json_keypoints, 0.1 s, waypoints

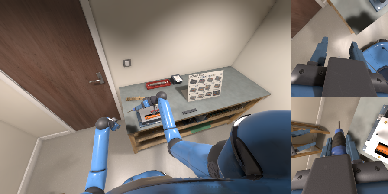R 588 -104 1077, 28 68 -68, 49 -71 -51, 30. L 522 93 1025, 41 -17 -89, -73 -65 -22, 52. Base. Head -16 49. Camera 105 -22 1767, 63 -18 -76, -28 -96 0
{"right": {"points": [554.5, -185.2, 1158.7, 576.0, -85.9, 1090.2, 600.1, -121.2, 1064.7]}, "left": {"points": [472.4, 113.6, 1132.0, 495.8, 70.0, 1016.9, 548.3, 116.6, 1032.4]}, "base": [0.0, 0.0, 0.000], "head": [-0.279, 0.856]}

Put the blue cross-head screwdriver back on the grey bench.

{"right": {"points": [547.9, -186.2, 1126.9, 577.8, -95.1, 1054.1, 588.3, -108.9, 1043.8]}, "left": {"points": [480.9, 95.7, 1133.6, 508.7, 49.2, 1020.7, 565.5, 88.0, 1041.5]}, "base": [0.1, 0.1, 0.000], "head": [-0.271, 0.857]}
